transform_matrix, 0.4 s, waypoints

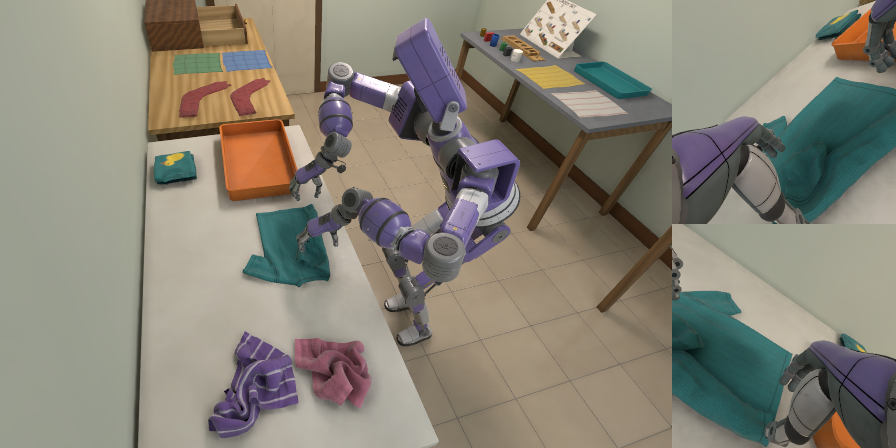R 514 -110 89, -1 -1 -100, 100 -8 -1, 50, tips 15 14 124, 21 80 125, 5 79 125, -12 80 122. L 529 119 88, -1 0 -100, -97 23 1, 89, tips 15 5 124, 21 -99 126, 4 -98 125, -12 -99 122. Base. Camera 763 932 1034, -23 -66 -71, -96 28 5
right matrix: 0.082 0.997 -0.006 0.514 0.997 -0.082 -0.005 -0.110 -0.006 -0.006 -1.000 0.089; gripper: 0.050; thumb: 0.015 0.014 0.124; index: 0.021 0.080 0.125; middle: 0.005 0.079 0.125; ring: -0.012 0.080 0.122
left matrix: -0.230 -0.973 -0.006 0.529 -0.973 0.230 0.001 0.119 0.000 0.006 -1.000 0.088; gripper: 0.089; thumb: 0.015 0.005 0.124; index: 0.021 -0.099 0.126; middle: 0.004 -0.098 0.125; ring: -0.012 -0.099 0.122
base: 0.000 0.000 0.000

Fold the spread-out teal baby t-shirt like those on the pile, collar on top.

right matrix: 0.008 1.000 -0.005 0.601 1.000 -0.008 -0.004 -0.113 -0.004 -0.005 -1.000 0.079
left matrix: -0.176 -0.984 0.000 0.665 -0.984 0.176 0.000 0.105 0.000 0.000 -1.000 0.079; thumb: 0.016 0.005 0.124; index: 0.021 -0.098 0.126; middle: 0.004 -0.098 0.126; ring: -0.012 -0.098 0.122
